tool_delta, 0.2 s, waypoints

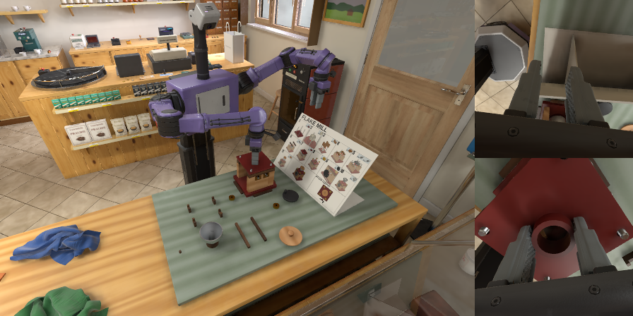R 77 652 883, 0 100 1, -10 1 -99, 44. L 379 492 1114, 0 100 0, 41 0 -91, 30. Base. Camera 816, 0 59 81, 100 1 0

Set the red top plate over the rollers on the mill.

R497500501499500500490 L501500500 B500500500
